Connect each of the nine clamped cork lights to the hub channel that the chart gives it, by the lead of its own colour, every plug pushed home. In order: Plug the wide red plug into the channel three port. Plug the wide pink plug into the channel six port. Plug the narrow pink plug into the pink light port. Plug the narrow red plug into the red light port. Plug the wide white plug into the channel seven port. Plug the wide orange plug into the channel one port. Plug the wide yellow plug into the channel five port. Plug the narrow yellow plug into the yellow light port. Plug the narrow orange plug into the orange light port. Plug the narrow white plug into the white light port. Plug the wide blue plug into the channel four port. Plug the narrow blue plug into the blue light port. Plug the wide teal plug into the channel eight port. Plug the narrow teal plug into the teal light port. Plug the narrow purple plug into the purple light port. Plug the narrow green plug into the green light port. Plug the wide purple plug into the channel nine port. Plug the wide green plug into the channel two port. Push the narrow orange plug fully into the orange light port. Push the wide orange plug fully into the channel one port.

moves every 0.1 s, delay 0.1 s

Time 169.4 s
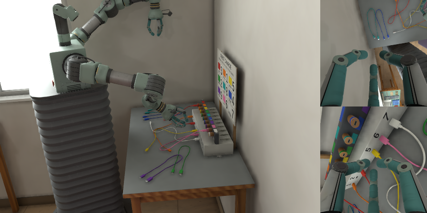C523 R518697665576565503435576499017t500483645i514508645m486508645e485619605 L490592763500600500537500407030t500523647i520489647m480489647e420548758

R461466484501524511500t500498501i503502501m497502501e505479511
R465480481502534516500m495503503
R466489479504541519500
R465495477506545520500
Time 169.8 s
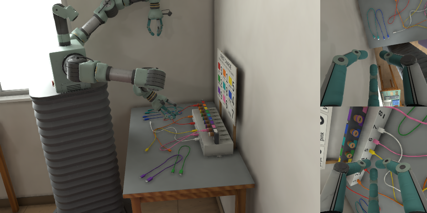C523 R506686659567573486429568517019t500482646i515509645m485509645e486613608 L490592763500600500537500407030t500523647i520489647m480489647e421548758

R466500475509548520500
R466505474512549519500
R467508473515550518500
R468511473517549516500
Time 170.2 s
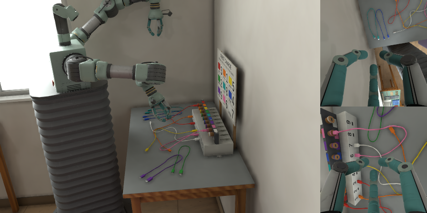C523 R495687651538587468436549559023t500480646i517510646m483510646e486608606 L490592763500600500537500407030t500523647i520489647m480489647e421548758

R468514473519549513500
R468518473520548510500
R469521473522548508500
R469526473522548505500
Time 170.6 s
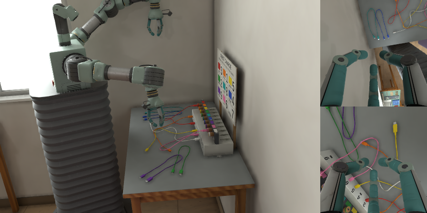C523 R484693643509596475471527592023t500480646i517510646m483510646e482611590 L490592763500600500537500407030t500523647i520489647m480489647e421548758

R470530473522547502500
R472534476519542500500
R476535480516534498500
R483532487511523498500
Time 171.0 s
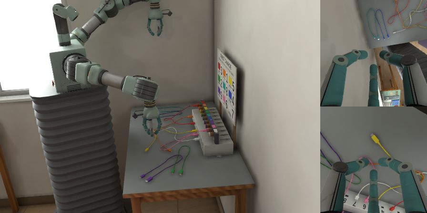C523 R475703636500600496519504598023t500480646i517510646m483510646e472619571 L490592763500600500537500407030t500523647i520489647m480489647e421548758

R490527492
R495518497503505499500
hold
hold
